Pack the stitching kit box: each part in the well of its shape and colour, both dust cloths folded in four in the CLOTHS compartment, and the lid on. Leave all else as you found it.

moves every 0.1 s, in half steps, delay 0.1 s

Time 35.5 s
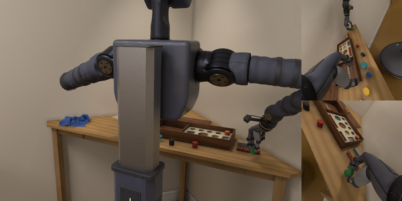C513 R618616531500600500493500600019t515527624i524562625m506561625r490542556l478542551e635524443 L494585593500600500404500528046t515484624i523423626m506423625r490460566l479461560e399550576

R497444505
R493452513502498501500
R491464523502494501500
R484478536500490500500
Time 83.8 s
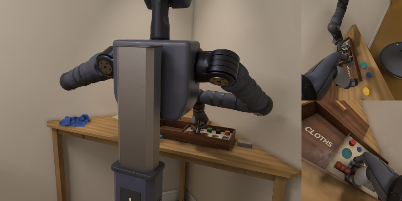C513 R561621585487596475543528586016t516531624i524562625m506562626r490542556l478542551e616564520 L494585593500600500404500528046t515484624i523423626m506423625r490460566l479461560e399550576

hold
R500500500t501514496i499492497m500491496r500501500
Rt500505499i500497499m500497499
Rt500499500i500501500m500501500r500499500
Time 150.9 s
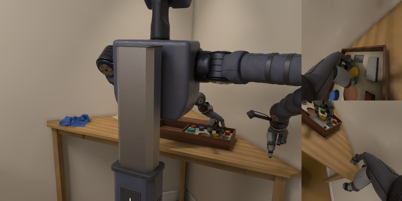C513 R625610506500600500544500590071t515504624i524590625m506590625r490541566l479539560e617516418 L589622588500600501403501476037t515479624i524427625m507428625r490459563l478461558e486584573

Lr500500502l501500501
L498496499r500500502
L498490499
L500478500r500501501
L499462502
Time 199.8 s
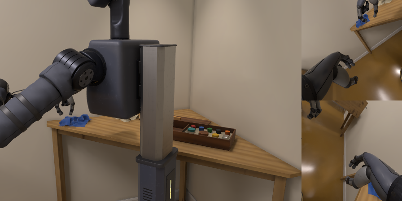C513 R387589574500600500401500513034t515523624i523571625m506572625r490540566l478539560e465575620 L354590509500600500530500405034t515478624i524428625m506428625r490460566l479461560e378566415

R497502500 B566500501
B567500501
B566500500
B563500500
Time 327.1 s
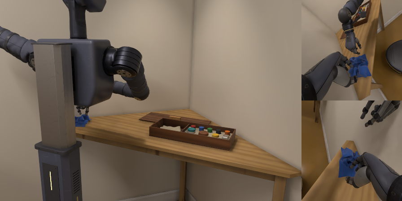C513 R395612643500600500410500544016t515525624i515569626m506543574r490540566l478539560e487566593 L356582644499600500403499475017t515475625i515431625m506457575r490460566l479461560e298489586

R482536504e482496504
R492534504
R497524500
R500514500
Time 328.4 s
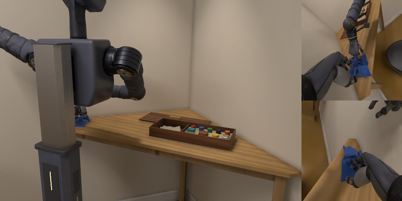C513 R392622644500600500410500544016t515525624i515569626m506543574r490540566l478539560e482567593 L356582644500600500403500475017t515475625i515431625m506457575r490460566l479461560e298489586

R500514500
R501514498
R501514498
R500514500
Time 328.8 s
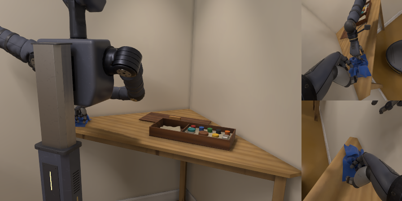C513 R392625644500600500410500544016t515525624i515569626m506543574r490540566l478539560e481568593 L356582644500600500403500475017t515475625i515431625m506457575r490460566l479461560e298489586

R500512500
R500510500
R500506500
R500502500
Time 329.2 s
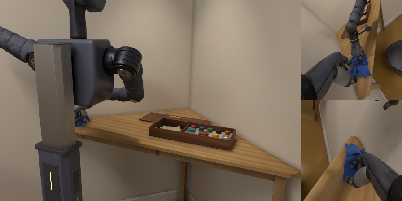C513 R392628644500600500410500544016t515525624i515569626m506543574r490540566l478539560e480569592 L356582644500600500403500475017t515475625i515431625m506457575r490460566l479461560e298489586

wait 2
R500500500
R500502500
R501506498
R500506497
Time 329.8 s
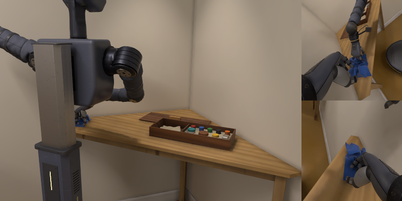C513 R392629644500600500410500544016t515525624i515569626m506543574r490540566l478539560e480569592 L356582644500600500403500475017t515475625i515431625m506457575r490460566l479461560e298489586

R500506500i499499500
Rt501507499i501493499m500500499r500500499l501501499
Rt502514497i502486497m500500497r500500497l501500497
Rt502519495i503482494l501500497
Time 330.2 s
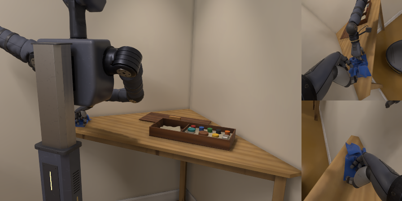C513 R392629644500600500410500544012t515527624i516565625m506543573r490540566l479539559e480569592 L356582644499600500403499475017t515475625i515431625m506457575r490460566l479461560e298489586

Rt501516496i502485495m500500497r500500497l501500497
R501504498t500508498i500493498m500500497r500500497l501500497
Rt500501500i500500501m500500497
R501504498t500499501i500501501m500500497r500500497l500500498
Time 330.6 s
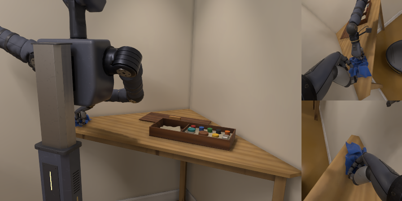C513 R392630644500600500410500544000t516541621i517552622m506544570r491540562l480539556e480570591 L356582644500600500403500475017t515475625i515431625m506457575r490460566l479461560e298489586

Rt500497501i500502501m500500497r500500497l500500498
Rt500496502i499503502m500500497l500501498
R502506501t500496502i499503502r499501499l500501499
Rt500495502i499505502m500500501r499501501l500500501
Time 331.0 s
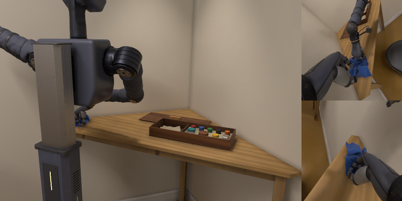C513 R392630644500600500410500544000t516540621i517553623m507544566r491540559l479539553e480570591 L356582644499600500403500475017t515475625i515431625m506457575r490460566l479461560e298489586

Rt500494502i499506502m500500502r500500502l500499503
R503506500t499494502i498507502m500500507r500500505l500499506
Ri499506502m500500508r500500506
Rt500503500i500498500m500500505r500500504
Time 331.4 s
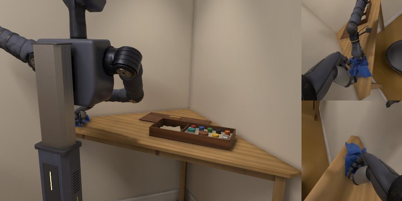C513 R392630644500600500410500544000t515538623i516555624m507543570r490540562l479539557e480570591 L356582644499600500403499475017t515475625i515431625m506457575r490460566l479461560e298489586

Rt501511496i502490496m500500498r500501499l500501498
Rt502516494i503485493r500500497l501501497
Ri502487494m500500497
Rt501513495i502487494m500500497r500500497l501501498
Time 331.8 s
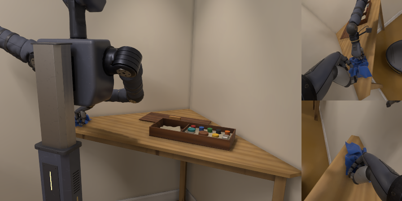C513 R392630644500600500410500544000t516542622i517552623m507543570r490540563l479540556e480570591 L356582644500600500403500475017t515475625i515431625m506457575r490460566l479461560e298489586

Ri502487495m500500497l500500498
Rm500500497r500500497l500500498
Rt502513495m500500497r500500497l500500498
Rt502514495i503486494m500500497l500501498
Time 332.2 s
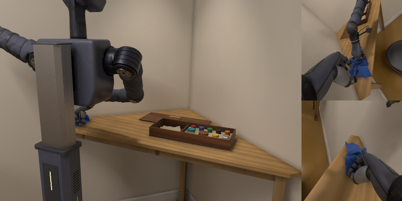C513 R392630644500600500410500544000t515542622i517551623m507544567r490540559l479540554e480570591 L356582644499600500403500475017t515475625i515431625m506457575r490460566l479461560e298489586

Rm500500497r500501498l500501498
Rm500501498
Rt501515494m500501498r499501499l500501499
Rm500501499r499501499l500501499
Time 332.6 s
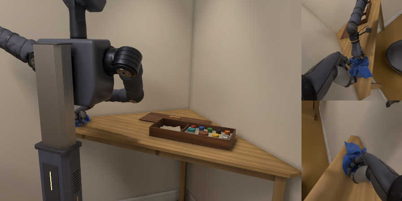C513 R392630644500600500410500544000t516543622i524550623m507545563r490542556l478542551e480570591 L356582644499600500403499475017t515475625i515431625m506457575r490460566l479461560e298489586

hold
Rr500501499
Rr500501499
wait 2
R503504500
R503500500
R500496500
R500490500
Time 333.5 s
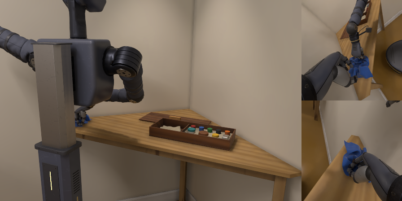C513 R392630644500600500410500544000t513548620i523547622m507545563r490543556l478542551e480569592 L356582644500600500403500475017t515475625i515431625m506457575r490460566l479461560e298489586

R500484500
R503484500
R508486499
R508490499t503492505i494507504m499499512r500498510l501497509
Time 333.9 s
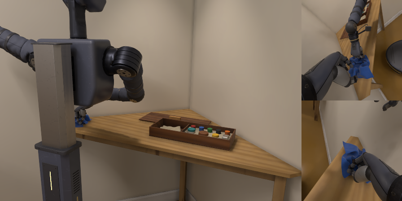C513 R392627644500600500410500544000t512550619i523545622m507545563r490543556l478542551e481569592 L356582644500600500403500475017t515475625i515431625m506457575r490460566l479461560e298489586

R506496499
Rt503495504i495504502
Rt506501500i499497499m500500501r500500502l500500501
Rt507501500m501500497r500500498l501500498
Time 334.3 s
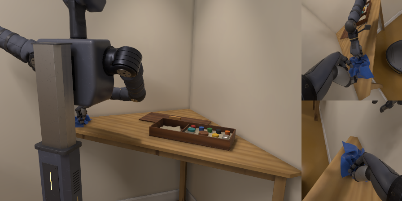C513 R393626644500600500410500544000t508546622i518550625m506544574r490541565l479539559e482568592 L356582644499600500403499475017t515475625i515431625m506457575r490460566l479461560e298489586

R500498500t507499500i500499500
R500496500t506495501i500504501m500500499r500500499l500500499
R500490497t506486502i499514502m500500502r500500502l500500501
R500486497t506489502i499511502m500500503
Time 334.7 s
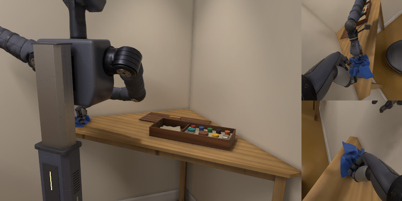C513 R393625644500600500410500544000t508545622i518549624m506544572r490540564l479539558e482568592 L356582644499600500403499475017t515475625i515431625m506457575r490460566l479461560e298489586

R500482497t505486502i499513502m500500502l500500502
R500478497i499508500l500500501
R500478497t500491500i499508499
R498482496t500494500i499507499
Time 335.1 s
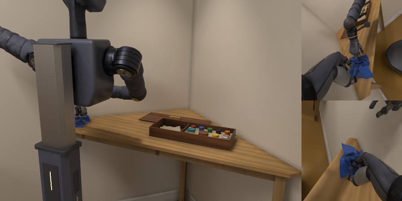C513 R393622644500600500410500544007t514531624i517563626m506544574r490541566l479539560e483567593 L356582644500600500403500475017t515475625i515431625m506457575r490460566l479461560e298489586

R500486497t500493500i499506500
R501490498t501490500i499510500
hold
hold
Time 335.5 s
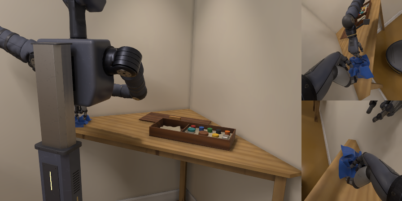C513 R393618643500600500410500544024t514520624i515574626m506544574r490541566l479539560e484566593 L356582644500600500403500475017t515475625i515431625m506457575r490460566l479461560e298489586

R500500500i500501500
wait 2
R498500499500498500500
R497502498500496500500
R494504498500492500500
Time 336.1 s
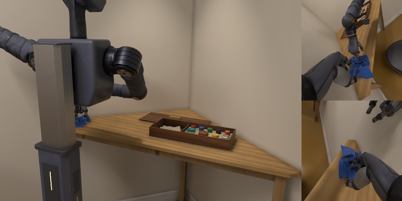C513 R393618643500600500410500543029t515517624i515577626m506544574r490541566l479539560e484566594 L356582644500600500403500475017t515475625i515431625m506457575r490460566l479461560e298489586

R492504497500486500500t500501501i500498500
R492504497500484500500i500499500
R492506497500482500500t500501500i500499500
R491506496500482500500
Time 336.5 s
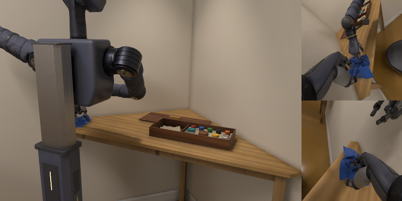C513 R391619642500600500406500533027t515517625i515576626m506544574r490541566l479539560e481565594 L356582644500600500403500475017t515475625i515431625m506457575r490460566l479461560e298489586

R489506495500482500500t500501500
R489506495500482500500
R491508496500482500500i500499500
R492506497500482500500
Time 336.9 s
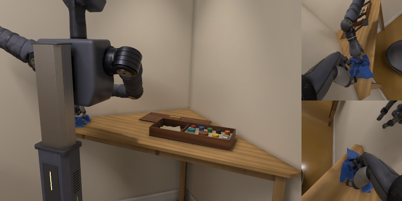C513 R389621642500600500402500522027t515518625i515576626m506544574r490541566l479539560e478565594 L356582644499600500403499475017t515475625i515431625m506457575r490460566l479461560e298489586

R492504497500486500500
R494504498500490500500
R497502498500494500500
hold
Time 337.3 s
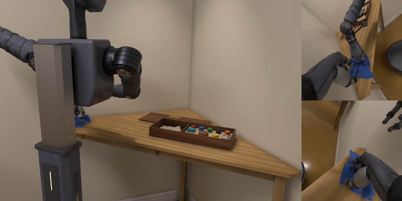C513 R387622641500600500401500511026t515518625i515575626m506544574r490541566l479539560e475565595 L356582644499600500403499475017t515475625i515431625m506457575r490460566l479461560e298489586

hold
hold
Re504492505
Re506480512
Re507476515
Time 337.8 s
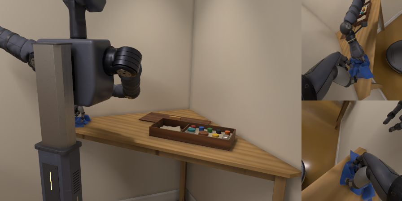C513 R387622641500600500400500510026t515518625i515575626m506544574r490541566l479539560e475563596 L356582644500600500403500475017t515475625i515431625m506457575r490460566l479461560e298489586

hold
R500502500
R500504500
R500508500
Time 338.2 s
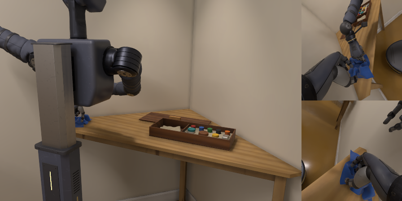C513 R387622641500600500400500510026t515518625i515575626m506544574r490541566l479539560e475561597 L356582644500600500403500475017t515475625i515431625m506457575r490460566l479461560e298489586

R502512501
R502514501
R501514498502498501500
R501514498
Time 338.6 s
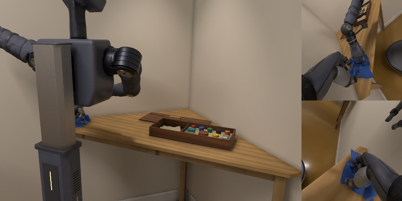C513 R387625641500600500400500510026t515518625i515575626m506544574r490541566l479539560e475563596 L356582644500600500403500475017t515475625i515431625m506457575r490460566l479461560e298489586

R502514501
R500512500
R500508500e498494503
R500506500e500488507
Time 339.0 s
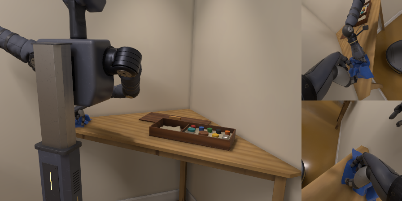C513 R387628641500600500400500509026t515518625i515575626m506544574r490541566l479539560e474564596 L356582644499600500403499475017t515475625i515431625m506457575r490460566l479461560e298489586

Re501490506
hold
hold
R501502498
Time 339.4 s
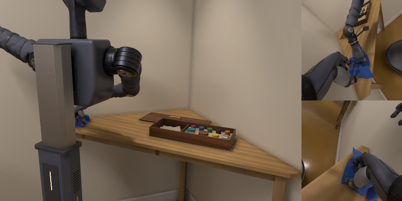C513 R388629641500600501400500509026t515518625i515575626m506544574r490541566l479539560e474562596 L356582644499600500403499475017t515475625i515431625m506457575r490460566l479461560e298489586

R501504498
R500506500e499496502
R500506500
R502508501
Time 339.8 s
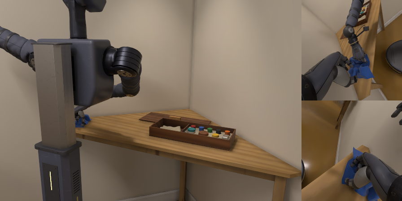C513 R387629641500600501400500509026t515518625i515575626m506544574r490541566l479539560e474562596 L356582644499600500403499475017t515475625i515431625m506457575r490460566l479461560e298489586

hold
Rt500504499i500497499
Rt501510498i501490498m500500498r500500498l500500498
R502506501t501517497i501485497m500500497r500500497l501500497
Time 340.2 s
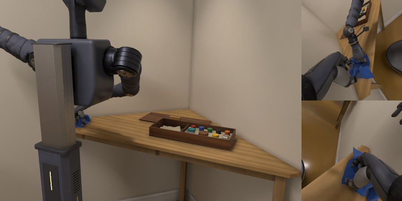C513 R388629641500600501400500509022t515520624i516571625m506544574r490541565l479539559e474562597 L356582644499600500403499475017t515475625i515431625m506457575r490460566l479461560e298489586

Rt501517497i501485497m500500497
Rt501513498i501489498m500500497r500500497l501501497
Rt500506499i500496499m500500497r500500497
R501504498t500500501i500500501m500500497l500500498
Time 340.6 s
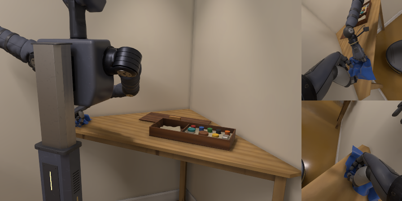C513 R388630641500600500400500509000t516536621i517557622m506544570r490540562l479539556e473562596 L356582644500600500403500475017t515475625i515431625m506457575r490460566l479461560e298489586

Rt499497502i499503502m500500497r500500497l500500498
R500504500t499496502i499503502m500500497l500501498
R500506500t500496502m500501498r500501498
Rt500496501i499503501r500501500l500501500
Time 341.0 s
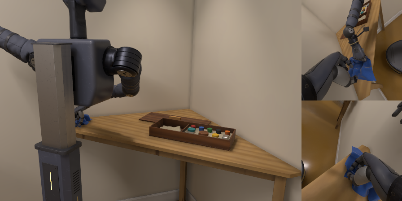C513 R387630641500600501400500509000t515536622i516558624m507544566r490541558l479541553e473562596 L356582644499600500403500475017t515475625i515431625m506457575r490460566l479461560e298489586

Rt500493502i499506502m500500502r500500502l500500502
Rt500490502i499509502m500498505r500499506l500499503
Rt500489502i499511502m500500504
Rt500489502i499511502m500500502r500500504
R503508500t500490501i499510501m500500502r500500502l500500502
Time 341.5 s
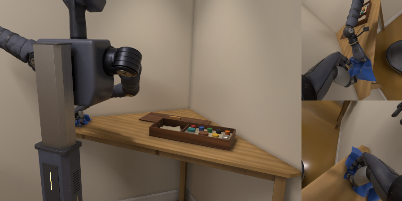C513 R387629641499600501400499509008t515530623i516563625m507544570r490540564l478540556e473562596 L356582644499600500403499475017t515475625i515431625m506457575r490460566l479461560e298489586

R503506500t500491501i499509501m500500502r500500502
Rt500492501m500500502
Rt500502500i500499500m499500503l501499502
Rt501510498i501491498m499500500r500500498l501500501
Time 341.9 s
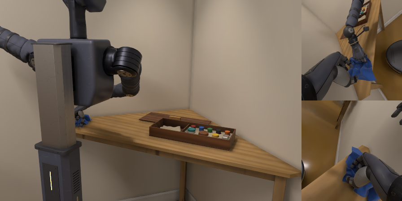C513 R387629641500600501400499509018t515524624i515570625m507543572r490540566l478540558e474562596 L356582644500600500403500475017t515475625i515431625m506457575r490460566l479461560e298489586

Rt501517496i502484496m500500497r500500497l500501498
Rt501517496i502483496l501500497
Ri501490497m500500497r500500497l501500498
Rt501506499i501494498m500500497r500500497l501501498
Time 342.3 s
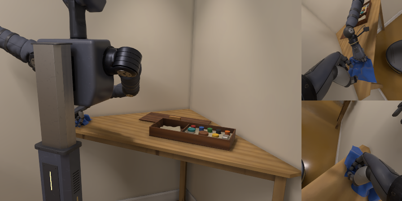C513 R387630641500600500400500509000t516539621i517555622m506543570r490540563l479540556e474562596 L356582644500600500403499475017t515475625i515431625m506457575r490460566l479461560e298489586

Ri500496499m500500497r500500497l500500498
R500504500t500502500i500498500m500500497r500500497l500500498
R500506500t500499501i500500501m500500497r500500497l500500498
Rt500498501i500502501m500500497l500501498
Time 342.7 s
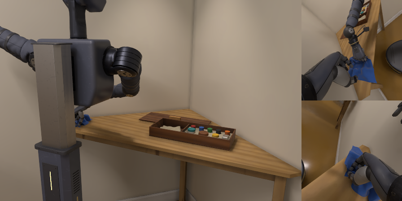C513 R387630641500600501400500509000t516540621i517555623m506543566r491540560l479540554e474562596 L356582644499600500403499475017t515475625i515431625m506457575r490460566l479461560e298489586

Rm500501498r499501498
Rt500497501i499503501m500501500r499502499
Rt500501500i500499500m500500502r500502500l500500501
Rt501507498i501494498m500500501
Rt501509497i501491497m500500499r500501499l500501500
R503506500m500501498l500501499
Rl500501498
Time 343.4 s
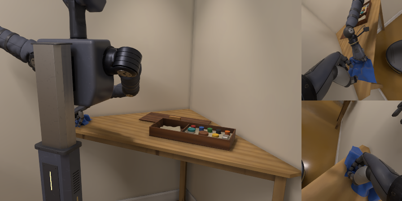C513 R387630641500600501400499509000t516540622i517555623m507544564r490542558l478541553e473562596 L356582644499600500403500475017t515475625i515431625m506457575r490460566l479461560e298489586

Rt501509497r500501499
Ri502491497m500500499
Rt501510497
hold
Ri501490496
hold
hold
R502506501
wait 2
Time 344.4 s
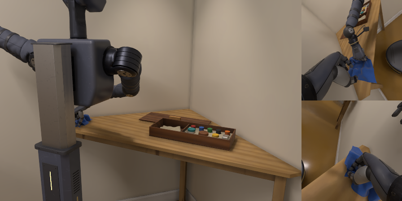C513 R387630641500600500400500509000t516540622i516555623m507545563r490543556l478542551e474562596 L356582644499600500403500475017t515475625i515431625m506457575r490460566l479461560e298489586

hold
R502504501
R502500501
R502496501e502506497
R500490500e503506495
R501486498
R504484501
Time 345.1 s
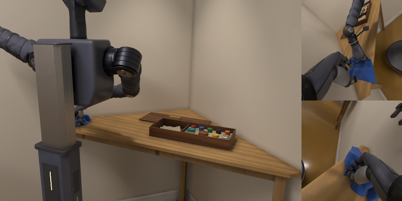C513 R387628641500600501400500509000t516540622i516555623m507545563r490543556l478542551e474563596 L356582644500600500403500475017t515475625i515431625m506457575r490460566l479461560e298489586

R508486503500502500500
R512488504500504500500
R514490505500506500500
R514490505
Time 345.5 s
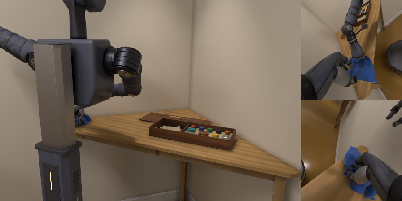C513 R390625642500600501401500512000t516540622i516555623m507545563r490543556l478542551e477562597 L356582644500600500403500475017t515475625i515431625m506457575r490460566l479461560e298489586

R515490506497504500500
R515492506497504500500
R514492505500504500500
R515492503500504500500
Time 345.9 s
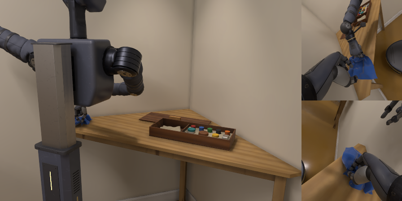C513 R393624643500600500401500514000t515540622i516555623m507545563r490543556l478542551e480561597 L356582644500600500403500475017t515475625i515431625m506457575r490460566l479461560e298489586

R515492503500504500500
R512492504
R508494503500502500500
R506498502
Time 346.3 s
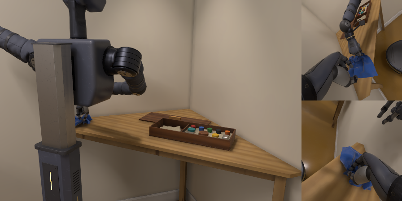C513 R395622644500600500401500516000t515540622i516555623m507545563r490543556l478542551e483560597 L356582644500600500403499475017t515475625i515431625m506457575r490460566l479461560e298489586

hold
hold
R500500500
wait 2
R503498500
R507498500500502500500
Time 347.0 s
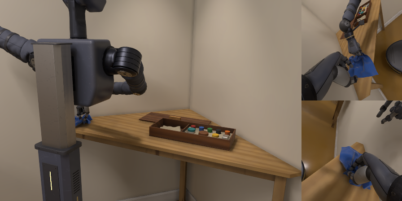C513 R396622644500600500401500517000t515540622i516555623m507545563r490543556l478542551e483560597 L356582644500600500403500475017t515475625i515431625m506457575r490460566l479461560e298489586

R516498502
R522498501500502500500
R526496501500502500500
R530496502500504500500
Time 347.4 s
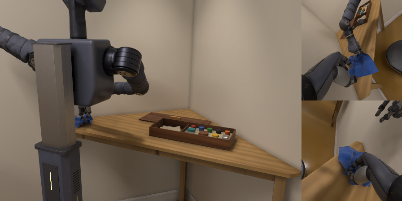C513 R400621644500600500402500519000t515540622i516555623m507545563r490543556l478542551e488560596 L356582644500600500403500475017t515475625i515431625m506457575r490460566l479461560e298489586

R530496502500504500500
R530496502500504500500
R530496502
R530496502500502500500
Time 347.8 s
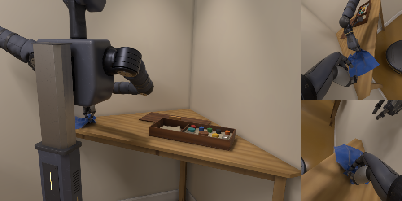C513 R406620645500600500402500521000t515540622i516555623m507545563r490543556l478542551e492560596 L356582644500600500403500475017t515475625i515431625m506457575r490460566l479461560e298489586

R530496502498504499500
R530498502
R530498502500504500500e527490497
R529496501e527490497
